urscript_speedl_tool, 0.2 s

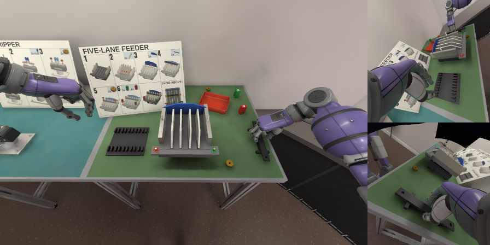R 317 483 322, 0 100 0, -100 0 7, 16, tips 16 32 124, 23 64 125, 6 64 125, -10 40 61. L -306 306 291, 0 100 0, -77 0 -64, 16, tips 15 -32 124, 24 -62 125, 6 -62 125, -10 -41 65. Base. Head 0 50. Camera 503, 0 76 64, 100 0 0

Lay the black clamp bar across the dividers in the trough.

speedl(in_tool([0.000, 0.000, 0.000, 0.00, 0.00, 0.00]), a=5) # right
rq_move(251) # right
set_thumb([0.000, 0.000, 0.000]) # right
set_index([0.000, 0.000, 0.000]) # right
set_middle([0.000, 0.000, 0.000]) # right
set_ring([0.000, 0.000, -0.008]) # right
speedl(in_tool([0.000, 0.000, 0.000, 0.00, 0.00, 0.00]), a=5) # left
rq_move(213) # left
set_thumb([0.000, 0.000, 0.000]) # left
set_index([0.000, 0.000, 0.000]) # left
set_middle([0.000, 0.000, 0.000]) # left
set_ring([0.000, 0.000, 0.000]) # left
set_base([0.000, 0.000, 0.00])
set_head([0.00, 0.00])
